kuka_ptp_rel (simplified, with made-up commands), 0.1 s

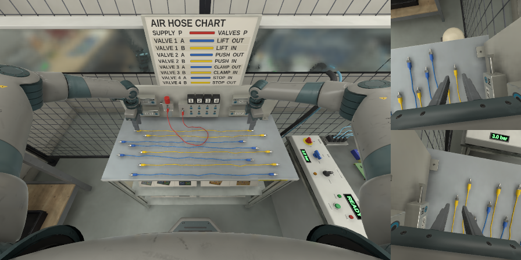R joints 81 37 -110 77 82 -70 134, 678 -327 58, 0 -14 -99, -100 -2 0, 39. L joints 88 35 -123 77 89 -62 135, 676 340 58, 0 14 -99, 100 1 0, 39. Torso joints 867. Base. Head 0 53. Camera 132 0 734, 60 0 -80, 0 -100 0

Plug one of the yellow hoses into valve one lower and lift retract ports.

R: PTP_REL {A1 -0.34, A2 -0.18, A3 0.02, A4 -0.43, A5 -0.05, A6 0.20, A7 0.08}
L: PTP_REL {A1 -0.37, A2 -0.06, A3 0.03, A4 -0.42, A5 -0.03, A6 0.21, A7 -0.26}
